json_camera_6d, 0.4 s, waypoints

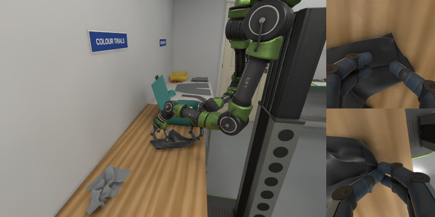R 208 188 1072, 0 93 38, 93 14 -34, 0, tips 0 -4 146, 12 5 146, -12 5 147. L -17 197 1053, 0 92 39, -98 -8 19, 26, tips 0 22 145, 12 -21 147, -12 -21 147. Base. Camera 1494, 0 -92 -38
{"right": {"position": [0.208, 0.188, 1.072], "rotation": [0.370, -0.351, 0.860, 0.929, 0.138, -0.344], "gripper": 0.000, "thumb": [0.000, -0.004, 0.146], "index": [0.012, 0.005, 0.146], "middle": [-0.012, 0.005, 0.147]}, "left": {"position": [-0.017, 0.197, 1.053], "rotation": [-0.206, 0.380, -0.902, -0.979, -0.076, 0.191], "gripper": 0.026, "thumb": [0.000, 0.022, 0.145], "index": [0.012, -0.021, 0.147], "middle": [-0.012, -0.021, 0.147]}, "base": [0.000, 0.000, 0.000]}

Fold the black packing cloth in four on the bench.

{"right": {"position": [0.208, 0.187, 1.071], "rotation": [0.367, -0.358, 0.858, 0.930, 0.140, -0.339], "gripper": 0.000, "thumb": [0.000, 0.019, 0.132], "index": [0.012, -0.012, 0.138], "middle": [-0.012, -0.013, 0.138]}, "left": {"position": [-0.017, 0.211, 1.056], "rotation": [-0.199, 0.381, -0.903, -0.980, -0.075, 0.185], "gripper": 0.026, "thumb": [0.000, 0.022, 0.145], "index": [0.012, -0.021, 0.147], "middle": [-0.012, -0.021, 0.147]}, "base": [0.000, 0.000, 0.000]}
